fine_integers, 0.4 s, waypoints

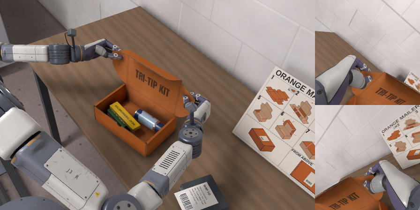R 623 -333 1025, 35 90 -26, 93 -36 1, 0, tips 15 40 123, 21 52 125, 5 52 124, -13 53 122, -28 58 108. L 601 -19 1027, 47 -85 -26, -88 -48 -1, 0, tips 16 -39 123, 21 -50 125, 6 -51 124, -13 -52 122, -28 -59 108. Base. Camera -40 -746 1798, 53 43 -73, 69 -72 7
62270,-33312,102530,-16937,-11718,-13087,0,1531,4003,12330,2075,5160,12462,475,5237,12425,-1291,5265,12242,-2752,5829,10842,60101,-1886,102669,18014,-10711,13888,0,1597,-3894,12347,2148,-5031,12547,644,-5122,12413,-1276,-5181,12155,-2777,-5879,10844,0,0,0

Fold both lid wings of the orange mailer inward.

60781,-33101,102656,-18822,-9818,-14488,0,2087,7868,9953,1868,3008,11245,496,4173,11829,-1144,4319,11757,-2741,5797,10833,58756,-2281,102683,19843,-8735,15290,0,2115,-7837,9973,1783,-2463,11138,521,-4106,11844,-1119,-4498,11865,-2772,-5863,10840,1,-24,8
